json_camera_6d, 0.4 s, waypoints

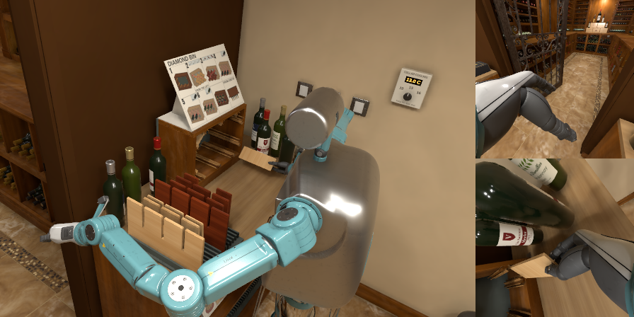R 168 29 1820, -87 -26 41, 29 39 87, 4, tips 15 36 125, 23 54 125, 5 56 124. L -494 223 1076, -26 29 92, 96 -3 28, 96, tips 16 9 124, 21 -100 126, 4 -103 126. Base. Camera 1053, 10 -85 -52
{"right": {"position": [0.168, 0.029, 1.820], "rotation": [0.389, -0.882, 0.268, 0.292, 0.393, 0.872], "gripper": 0.004, "thumb": [0.015, 0.036, 0.125], "index": [0.023, 0.054, 0.125], "middle": [0.005, 0.056, 0.124]}, "left": {"position": [-0.494, 0.223, 1.076], "rotation": [-0.106, -0.958, 0.266, 0.960, -0.028, 0.279], "gripper": 0.096, "thumb": [0.016, 0.009, 0.124], "index": [0.021, -0.100, 0.126], "middle": [0.004, -0.103, 0.126]}, "base": [0.000, 0.000, 0.000]}

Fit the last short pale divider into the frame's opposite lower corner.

{"right": {"position": [0.171, 0.029, 1.843], "rotation": [0.342, -0.918, 0.199, 0.272, 0.299, 0.915], "gripper": 0.000, "thumb": [0.017, 0.056, 0.117], "index": [0.020, 0.040, 0.119], "middle": [0.004, 0.051, 0.122]}, "left": {"position": [-0.494, 0.223, 1.076], "rotation": [-0.111, -0.958, 0.264, 0.959, -0.033, 0.283], "gripper": 0.096, "thumb": [0.015, 0.010, 0.124], "index": [0.021, -0.102, 0.125], "middle": [0.004, -0.103, 0.126]}, "base": [0.000, 0.000, 0.000]}
